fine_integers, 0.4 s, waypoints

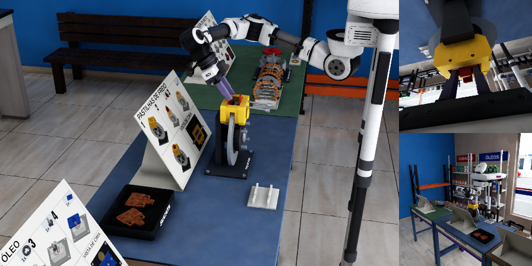R 585 259 271, -56 -4 -83, 8 -100 0, 33. Base. Camera 191 1761 943, 28 -84 -47, -95 -31 -2
58483,25892,27072,29802,1164,-9099,3251,0,0,0

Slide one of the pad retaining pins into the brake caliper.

56981,25490,28130,30151,1210,-8224,3761,-11,26,1
